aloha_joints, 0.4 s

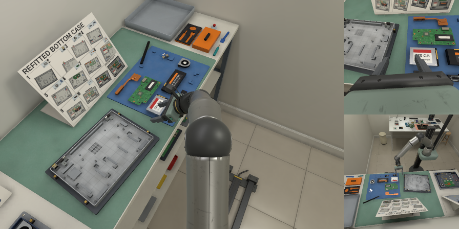R joints 61 47 -5 86 68 54 61, 457 -509 76, 73 11 -67, 14 -99 -1, 72. Torso joints 519. Base. Camera 136 -14 891, 26 -51 -82, -88 -47 1
[1.070, 0.826, -0.085, 1.509, 1.187, 0.944, 1.062, 0.66, 0.519, 0.000, 0.000, 0.000]

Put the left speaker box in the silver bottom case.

[1.114, 0.933, -0.118, 1.363, 1.211, 0.921, 1.139, 0.66, 0.519, 0.000, 0.000, 0.000]
